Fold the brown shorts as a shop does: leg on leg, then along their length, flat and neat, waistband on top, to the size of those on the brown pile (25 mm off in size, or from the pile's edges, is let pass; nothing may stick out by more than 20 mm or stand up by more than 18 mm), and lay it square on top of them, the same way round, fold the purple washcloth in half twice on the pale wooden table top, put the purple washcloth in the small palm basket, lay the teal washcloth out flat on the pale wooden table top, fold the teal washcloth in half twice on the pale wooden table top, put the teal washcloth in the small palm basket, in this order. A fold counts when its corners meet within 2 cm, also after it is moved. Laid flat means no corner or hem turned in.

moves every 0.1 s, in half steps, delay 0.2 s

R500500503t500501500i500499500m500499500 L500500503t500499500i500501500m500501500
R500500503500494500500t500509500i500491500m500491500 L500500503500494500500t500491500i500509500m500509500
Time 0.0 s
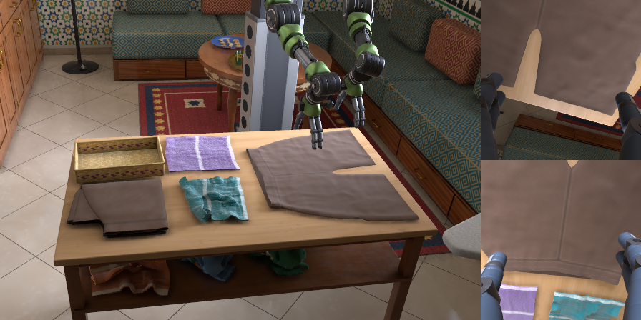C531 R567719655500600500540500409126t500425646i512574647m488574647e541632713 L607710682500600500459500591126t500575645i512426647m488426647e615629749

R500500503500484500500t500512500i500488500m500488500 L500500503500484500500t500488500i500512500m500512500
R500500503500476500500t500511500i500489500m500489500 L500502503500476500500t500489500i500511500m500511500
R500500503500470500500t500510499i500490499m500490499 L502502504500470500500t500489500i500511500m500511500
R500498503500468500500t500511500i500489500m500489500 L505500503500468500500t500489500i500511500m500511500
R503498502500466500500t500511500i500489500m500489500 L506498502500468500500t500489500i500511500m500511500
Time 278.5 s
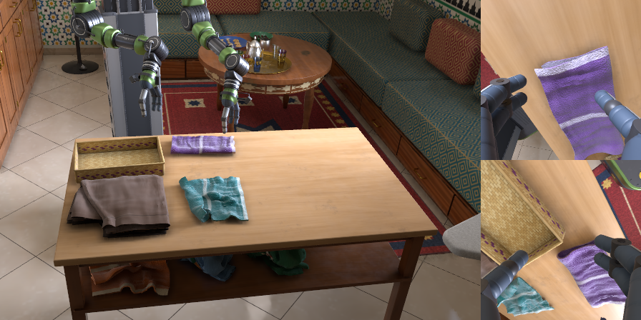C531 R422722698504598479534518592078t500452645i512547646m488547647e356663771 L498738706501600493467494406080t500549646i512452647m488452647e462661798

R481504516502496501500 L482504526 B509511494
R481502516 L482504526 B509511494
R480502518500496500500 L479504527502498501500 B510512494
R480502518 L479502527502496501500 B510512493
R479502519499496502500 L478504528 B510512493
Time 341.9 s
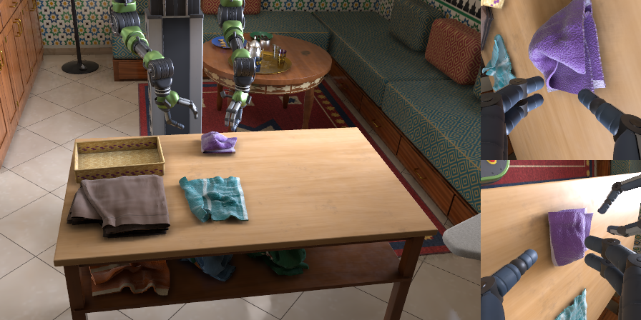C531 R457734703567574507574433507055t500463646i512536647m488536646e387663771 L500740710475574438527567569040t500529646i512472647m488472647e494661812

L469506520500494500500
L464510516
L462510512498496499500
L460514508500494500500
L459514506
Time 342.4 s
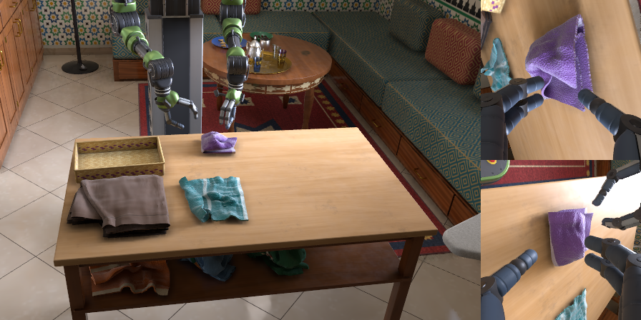C531 R457734703567574507574433507055t500463646i512536647m488536646e387663771 L494741714478574437525567570040t500529646i512472647m488472647e495660817

L459516503500496500500
L463514501
L474512502500498500500
hold
hold
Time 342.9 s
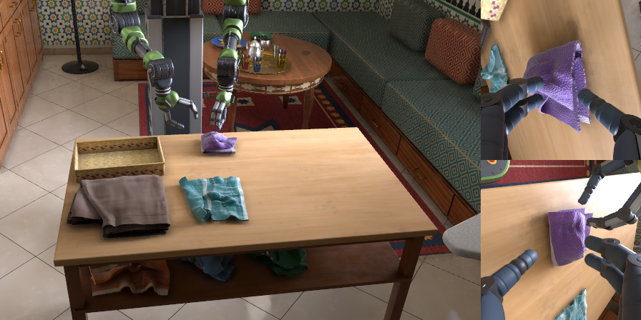C531 R457734703567574507574433507055t500463646i512536647m488536646e387663771 L486744714480574436523567571040t500529646i512472647m488472647e498660818

hold
R494500498497498500500 L501506498
R489498495496496499500 L503512495
R484496489493494500500 L502516490
R479496485493492500500 L500518486
R475496483491490499500 L498512482
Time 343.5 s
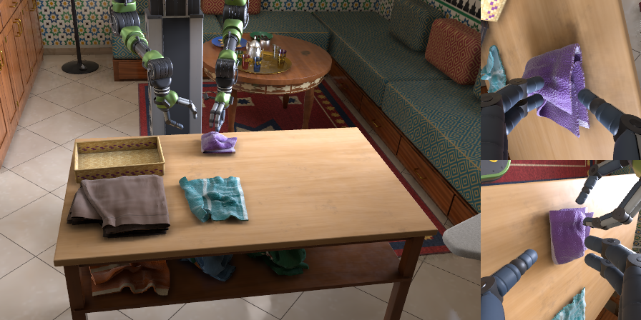C531 R456733702567574507574433510055t500463646i512536647m488536646e387663772 L485745714480575436522567571040t500529646i512472647m488472647e499660817

R474496484491490499500 L497508480
R474496484491490499500 L497502480
R477496484490490500500 L495498482
R480496486491492499500 L494494484
R485496490493494500500 L493490483
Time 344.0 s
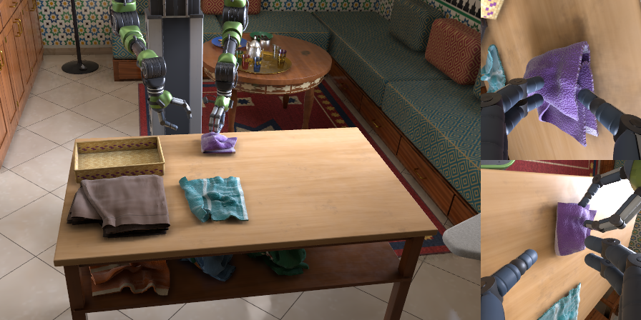C531 R450732698567574507572433519055t500463646i512536647m488536646e387663773 L484747709480574436522567571040t500529646i512472647m488472647e498661812

L492488480
R497500498 L490490476
L490494473
L486496471
R499502502 L486498468
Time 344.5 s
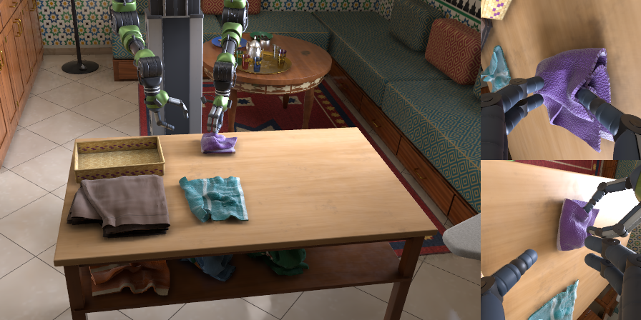C531 R448731696566574507571434525055t500463646i512536647m488536646e387663773 L483745705480575436522567571040t500529646i512472647m488472647e498662808

L486502468
L487502469
L488504475
L491504479
L493504483
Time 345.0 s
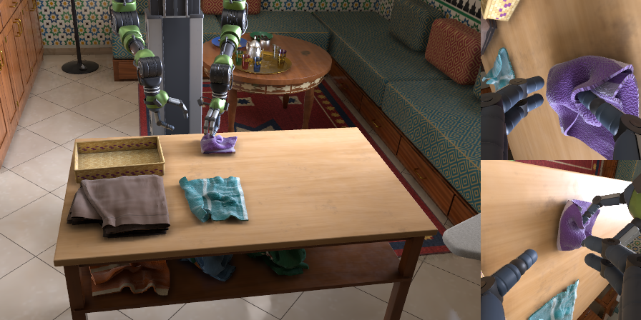C531 R448731696566574507571434525055t500463646i512536647m488536646e387663773 L480744697480575436522567571040t500529646i512472647m488472647e498663801

hold
L498502496
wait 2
L500502503t500495500i500506500m500505500
L501504506
L501504508t500495500m500505500
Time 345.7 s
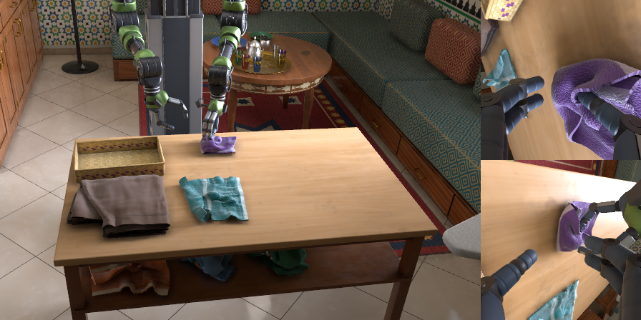C531 R448731696566574507571434525055t500463646i512536647m488536646e387663773 L478745694480575436522567571040t500529646i512472647m488472647e497663797

L501504508t500495500i500506500m500505500
L501504508t500495500i500506500m500505500
L501504508t500495500i500506500m500505500
L503504510t500495500i500506500m500505500
L503504507t500495500i500506500m500505500
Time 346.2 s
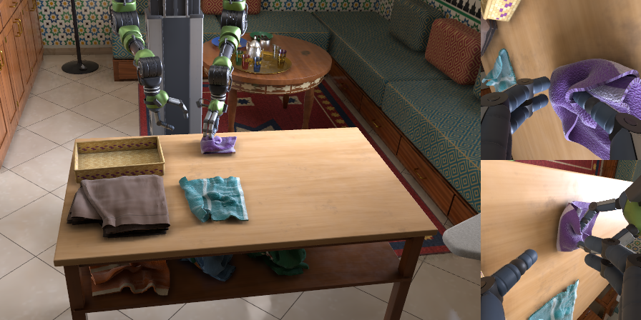C531 R448731696566574507571434525055t500463646i512536647m488536646e387663773 L479745695480575436522567571027t500523646i512479647m488478647e497663798

L503504507t500495500i500506500m500505500
L501506508t500495500i500506500m500506500
L503506510t500495500i500506500m500506500
L503504510t500495500i500506500m500506500
L501504508t500494500i500506500m500506500
